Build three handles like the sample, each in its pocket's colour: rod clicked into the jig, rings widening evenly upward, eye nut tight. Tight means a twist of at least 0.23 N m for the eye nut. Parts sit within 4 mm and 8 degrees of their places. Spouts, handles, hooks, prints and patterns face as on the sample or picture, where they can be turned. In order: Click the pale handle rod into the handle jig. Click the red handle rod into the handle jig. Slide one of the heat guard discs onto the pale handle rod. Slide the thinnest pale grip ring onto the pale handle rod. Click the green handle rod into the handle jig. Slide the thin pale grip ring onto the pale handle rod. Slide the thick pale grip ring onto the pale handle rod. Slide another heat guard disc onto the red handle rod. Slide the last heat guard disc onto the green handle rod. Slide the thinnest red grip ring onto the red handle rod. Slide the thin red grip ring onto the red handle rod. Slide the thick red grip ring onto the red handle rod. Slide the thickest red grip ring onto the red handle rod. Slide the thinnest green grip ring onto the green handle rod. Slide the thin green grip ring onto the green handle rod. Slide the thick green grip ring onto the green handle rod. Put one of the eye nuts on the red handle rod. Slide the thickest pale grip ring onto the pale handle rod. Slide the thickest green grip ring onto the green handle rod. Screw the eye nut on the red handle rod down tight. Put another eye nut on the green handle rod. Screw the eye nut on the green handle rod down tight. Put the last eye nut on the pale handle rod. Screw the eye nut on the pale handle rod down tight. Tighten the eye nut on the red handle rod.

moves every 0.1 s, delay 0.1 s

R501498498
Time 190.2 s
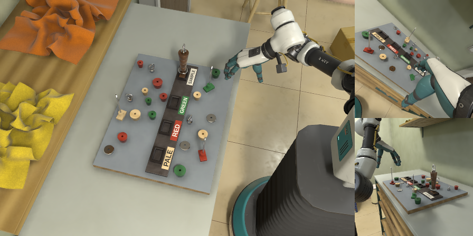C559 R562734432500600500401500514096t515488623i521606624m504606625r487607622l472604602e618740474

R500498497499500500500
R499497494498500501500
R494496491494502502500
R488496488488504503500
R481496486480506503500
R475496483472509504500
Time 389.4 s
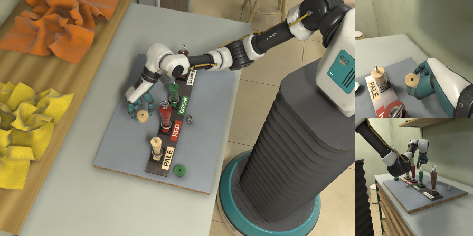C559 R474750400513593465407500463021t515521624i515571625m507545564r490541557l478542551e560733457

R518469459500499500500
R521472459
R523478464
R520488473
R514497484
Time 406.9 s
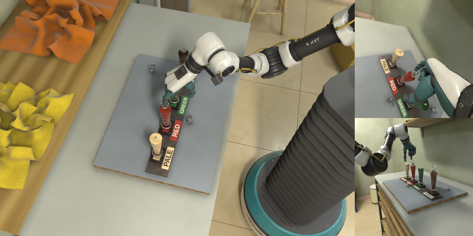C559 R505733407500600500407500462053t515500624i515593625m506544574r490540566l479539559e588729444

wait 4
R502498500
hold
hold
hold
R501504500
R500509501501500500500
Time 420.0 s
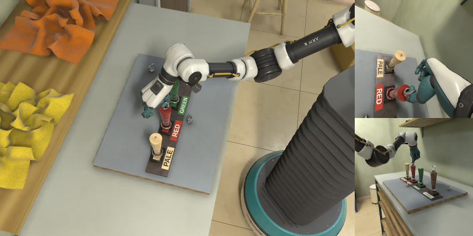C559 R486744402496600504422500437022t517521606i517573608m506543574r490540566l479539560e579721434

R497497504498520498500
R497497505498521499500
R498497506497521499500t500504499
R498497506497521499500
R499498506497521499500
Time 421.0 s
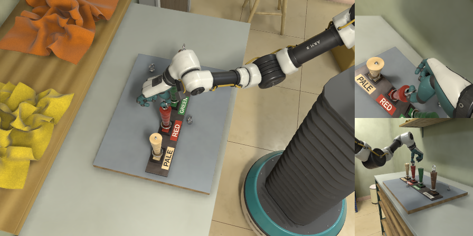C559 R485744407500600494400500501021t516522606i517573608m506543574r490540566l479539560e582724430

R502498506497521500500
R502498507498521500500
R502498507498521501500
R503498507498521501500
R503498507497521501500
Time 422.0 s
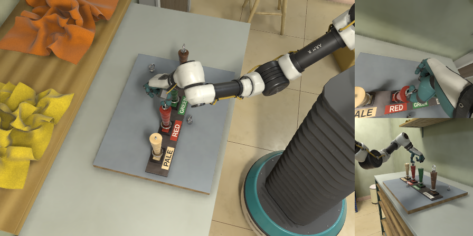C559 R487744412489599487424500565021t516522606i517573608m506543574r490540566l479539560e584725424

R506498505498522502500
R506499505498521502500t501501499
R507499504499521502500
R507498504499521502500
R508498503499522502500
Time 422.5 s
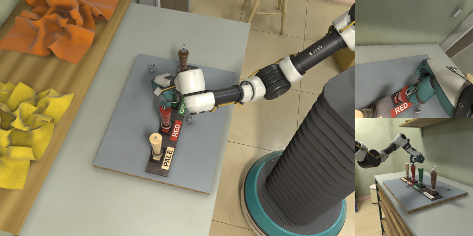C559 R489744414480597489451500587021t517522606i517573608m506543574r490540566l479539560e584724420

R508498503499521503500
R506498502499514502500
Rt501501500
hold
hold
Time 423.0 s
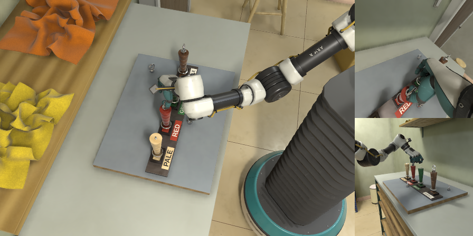C559 R491744415475596493472500596021t517522607i517573608m506543574r490540566l479539560e584723416

R499499500500493499500
R497499499500485499500
R496499499500481500500
R496498498500480500500
R496498496500479500500
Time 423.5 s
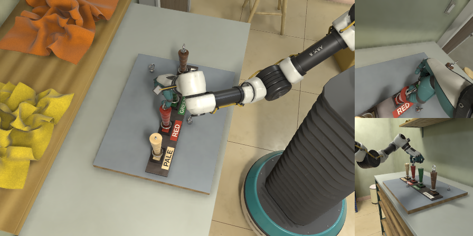C559 R489744415477597488453500588021t517522606i517573608m506543574r490540566l479539560e585725419

R498498493499479500500t500501500
R501498491499480500500
R505497489500482500500t500499500
R508496489500485500500t499499500
R509495490500488501500
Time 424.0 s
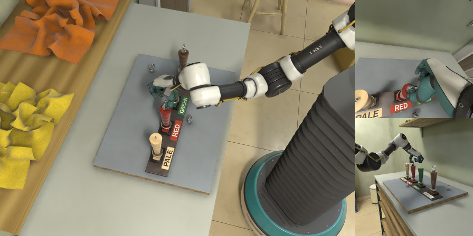C559 R489744411483597481427500568020t517523606i517573608m506543574r490540566l479539560e587728425

R508492492t500498500
R506488495500498500500t500499500
R504481497
R504479498
R503483498
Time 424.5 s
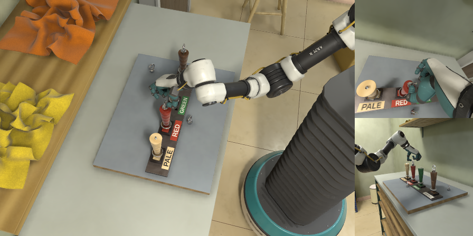C559 R492739408484597480421500562022t517521606i517573608m506543574r490540566l479539560e588729425

R502489499
hold
hold
hold
R502497500499503501500
R504496500498506501500
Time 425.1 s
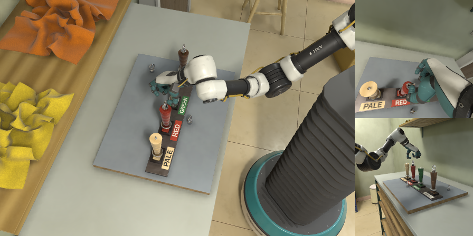C559 R492735408484597480421500562022t517521606i517573608m506543574r490540566l479539560e587728424

R508497501498511502500
R511498503498515503500
R514502504497518503500
R516506504497518503500
R517511505498519504500
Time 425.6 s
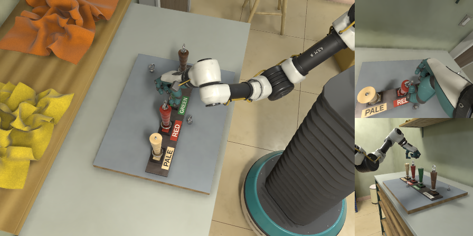C559 R495735409477595480435500576022t517521606i517573608m506543574r490540566l479539560e589730422

R518514506498519504500t499497500i499503500
R518517506498519504500
R519520505499519503500t500498500i500502500
R520523504499519503500
R521525504499519503500
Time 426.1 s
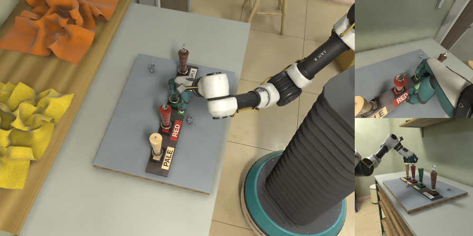C559 R503743412465593486464500593026t516519606i516575608m506543574r490540566l479539560e597735420

R523527503499518504500
R524529502500518504500
R525531501500519504500
R524533501500519504500
R521533501500518504500
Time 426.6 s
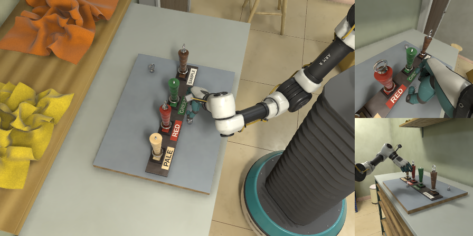C559 R514758414456590498496500600026t516519606i516575608m506543574r490540566l479539560e607740417

R516532501501517504500
R508525500501513504500
R503517500500508503500
R500508500500504501500
R501502500
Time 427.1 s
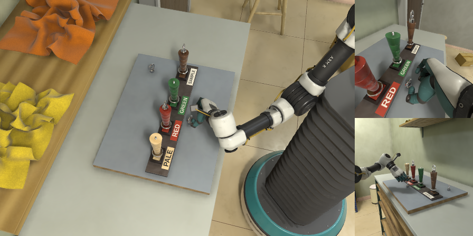C559 R519773415451587511521500598026t516519606i516575608m506543574r490540566l479539560e611741415

hold
hold
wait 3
R500498499
hold
R500498499
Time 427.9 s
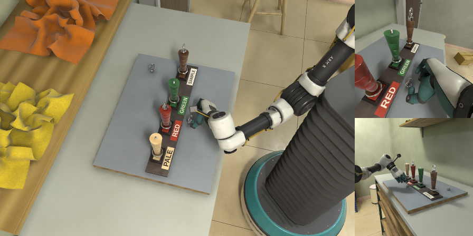C559 R519774415451587511522500598026t516519606i516575608m506543574r490540566l479539560e610741415

hold
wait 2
R499505501500500501500
R496512501
R494517502
R493518501
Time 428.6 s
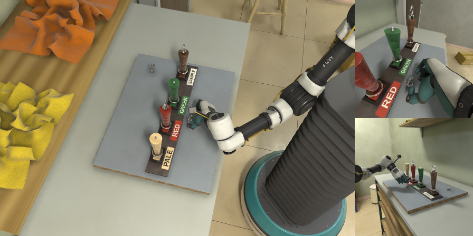C559 R518776415451586511522500598026t516519606i516575608m506543574r490540566l479539560e610741415

R495518501
R497515501t500504500i500495500
R499510501499500500500
R500505500i500495500
R501501500t501502500i501495500
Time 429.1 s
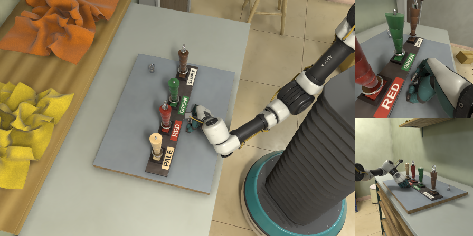C559 R515785416451586511522500597021t516521606i517572608m506543574r490540566l479539560e607740415

Ri501495500
Rt501503500i501495500
Rt500503500i500495500
Rt500504500i500495500
Rt500504500i500495500
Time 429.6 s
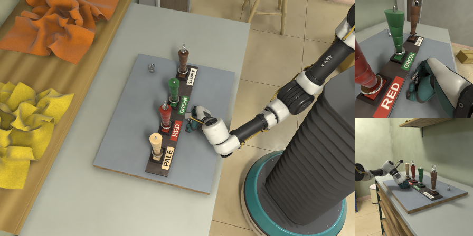C559 R515786416451587511522501598013t517525606i518564608m506543574r490540566l479539560e607740415

Rt500504500i500495500
Rt500500499i500499499
Rt500502499i500497498m500500498r500500498l500500498
R501494499500499500500m500500497r500500497l501500497
R501487499500496501500t501504499i501496498m500500497r500500497
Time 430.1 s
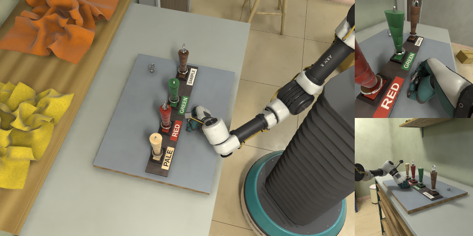C559 R515786416451587511522501598009t517528606i518561608m506543574r490540565l479539559e607740415

R500478499500492501500i501495498m500500497r500500497l501501497
R499471498500487500500m500500497r500500497
R498468497500483500500m500500497r500500497l500500498
R498469496500480500500t499502498m500500497r500500497l500500498
R497472497501480500500
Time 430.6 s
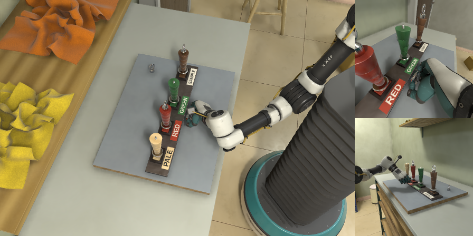C559 R514776415450586502505501600007t518530607i518561608m506544569r490540560l479540555e611742418

R497474497501480500500m500500497r500501498l500501498
R497477498500480501500
R497479499500480501500
R496480499500480500500m500501499r499502499l500501500
R496481499500480500500
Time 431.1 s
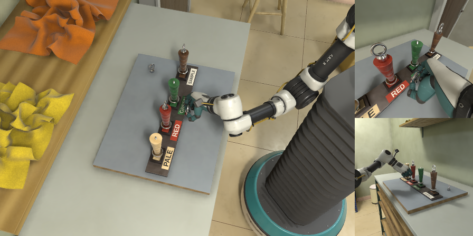C559 R512764413452586485471500596007t518530606i518561608m506544565r491541558l479540552e615745425

R496483500500480500500
R497484501500480500500
R497484502499480500500
R496486503499480500500
R496486504500480501500
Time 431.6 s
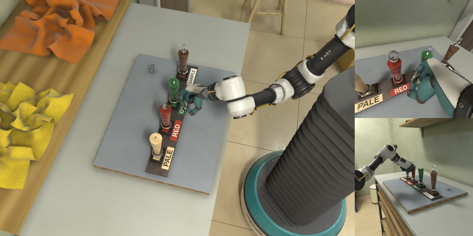C559 R510756413460586469440501580008t518530606i518561608m506545564r490543557l478541552e614745437

R496487504500480501500
R496488505500480500500
R496488506500480500500
R496488507500480500500
R496489507500480500500
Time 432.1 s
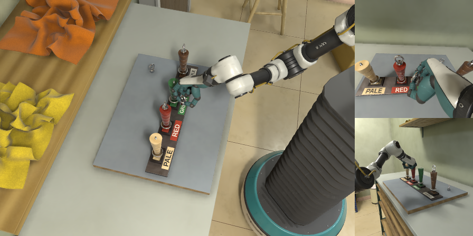C559 R508750415473586457416500554008t518530606i518561608m506545564r490543557l478541552e609741456

R496490508500480500500
R496490509500480500500
R496490509500480500500
R496490510500481500500
R495491510499481500500
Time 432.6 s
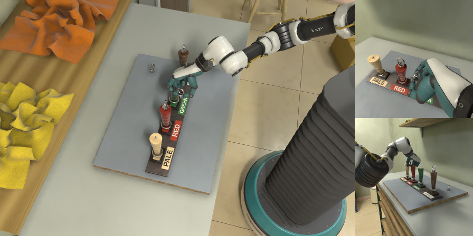C559 R506746419490587451402500521008t518530606i518561608m506545564r490543557l478541552e603727479

R495492511499480500500
R495492512500480500500
R495491512500480500500
R495491512500480500500
R495492513500480500500
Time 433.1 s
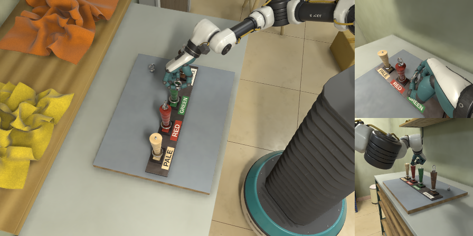C559 R504743425507586450401500487008t518530606i518561608m506545564r490543557l478541552e597709491

R496493513500480500500
R496494513500480500500
R496496513500480500500
R497499511500481500500
R498503508500483500500
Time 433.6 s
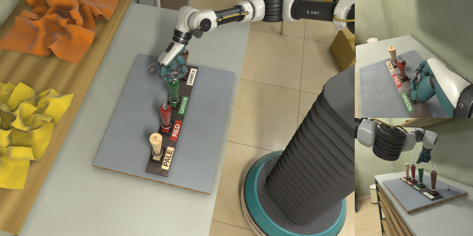C559 R502740433523586455411500454008t518530606i518561608m506545564r490543557l478541552e589705487

R499506505500487500500
R501506501500492500500
hold
hold
hold
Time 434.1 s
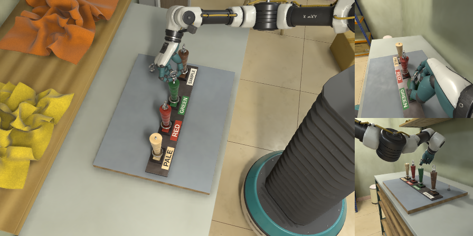C559 R501743435532586460422500438008t518530606i518561608m506545564r490543557l478541552e583707479

hold
R501498500
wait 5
R503498499
hold
hold
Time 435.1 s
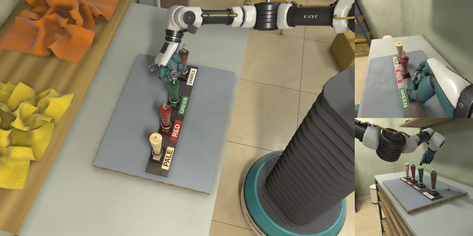C559 R501743435532586460422500438008t518530606i518561608m506545564r490543557l478541552e584707479

hold
R501502500
R501507499
R502510499
R502509499t499501499i501495498
R502505500t499500500i500498500
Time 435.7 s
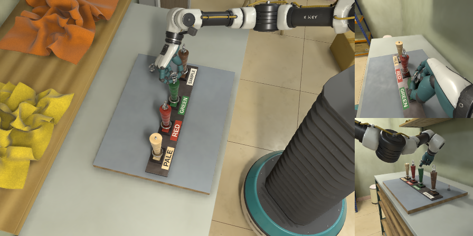C559 R501746435532586460422500438008t518530606i518561608m506545564r490543557l478541552e584708478

R502502500t500499500i500501500
Rt500497500i499503500
Rt500494501i499505499
Rt499489501i498513499m500499504r500500503l500499502
Rt499493500m500500506r500500504l500498505
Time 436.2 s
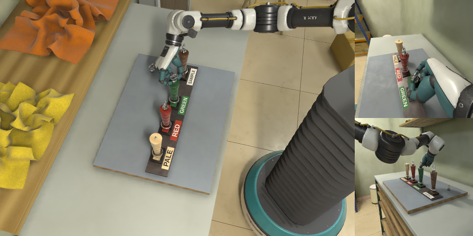C559 R501748435532586460422500438013t517526607i517565608m506545564r490543557l478541552e584709478

Ri499506500m500500506r500500504
Rm500500506r500498505l500500503
R501497499501498500500i500499500l501500502
R500495499501496501500r500499503
R499492499502492502500m500500501l501500501
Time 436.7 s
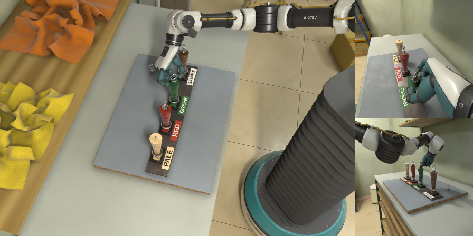C559 R501748436532586461422501437025t516519607i516575608m506544573r490541564l478540558e584709477

R497489501504487504500r500500501l500500501
R496484502506485506500
R497481501507485508500
R501479502509486510500t499492507i499511510
R506478503509488512500t499487515i499516518
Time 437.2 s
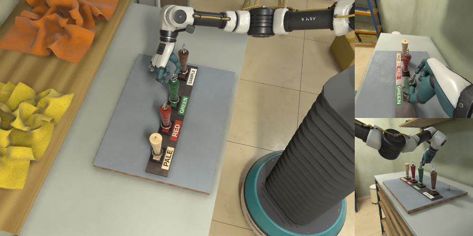C559 R499743437532591474437500423024t516519607i516574608m506544574r490540566l478539559e577706470

R512477506509489513500t501484516
R517478509508490514500i500506505
R519482510508490514500t501494503i500503501
R519490511507491513500t499498500
R515496507506492511500t499499500
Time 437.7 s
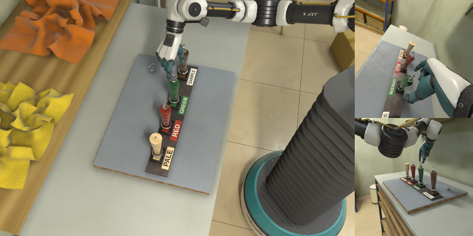C559 R503733441513599494453500412051t517501624i515592625m506544574r490540566l478539559e583703482

R509499503504494508500t498499500
R504499500502496505500
R501499499
hold
hold
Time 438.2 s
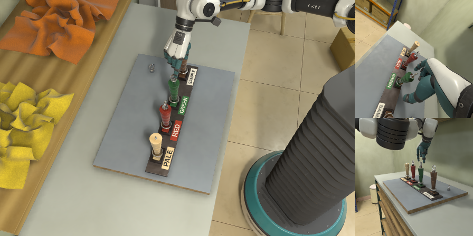C559 R507733443500600500462500408053t515500624i515594625m506544574r490540566l478539559e588696492

hold
hold
R501504499
R500510499500501501500
R499513499
R499511499
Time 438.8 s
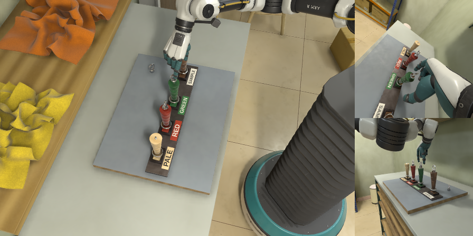C559 R506735443500600500461500408053t515500624i515594625m506544574r490540566l478539559e589697491

R496506499
R493501500500500500500
R490499503
R490498507
R494498512
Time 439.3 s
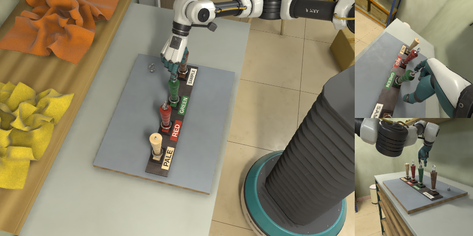C559 R503739444500600500461500408053t515500624i515594625m506544574r490540566l478539559e587702487

R499498516
R507498516i499498500
R513498512
R517498504i499496500
R518498497i500495501
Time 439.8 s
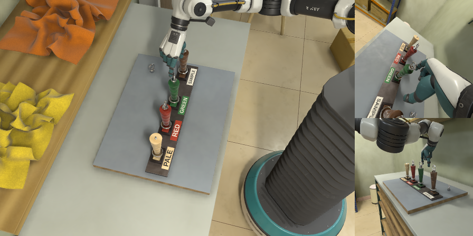C559 R503739450500600500461500408055t515500624i514596625m506544574r490540566l478539559e588697491

R515498489
R511498484i502498501
R503499482
R495499484i502503500
R488499488i501504499
